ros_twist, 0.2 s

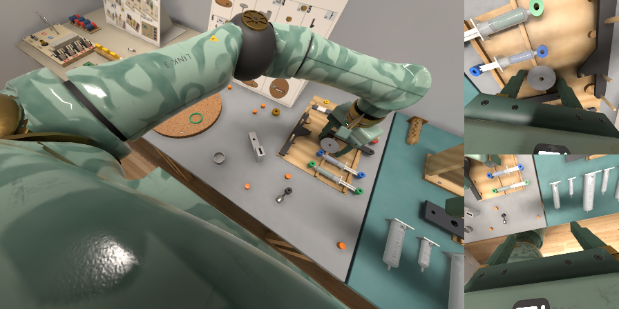R 347 -222 256, 0 0 -100, 0 -100 0, 110. L 557 -78 23, 0 0 -100, 50 87 0, 66. Base. Head 34 63. Camera 180 35 436, 37 26 -89, 57 -82 0

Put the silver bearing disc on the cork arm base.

right_twist: {linear: {x: 0.000, y: 0.000, z: 0.000}, angular: {x: 0.00, y: 0.00, z: 0.00}}
right_gripper: {position: 0.110}
left_twist: {linear: {x: 0.001, y: 0.000, z: -0.014}, angular: {x: 0.00, y: 0.00, z: 0.00}}
left_gripper: {position: 0.066}
cmd_vel: {linear: {x: 0.000, y: 0.000}, angular: {z: 0.00}}
head: {pan: 0.00, tilt: 0.00}
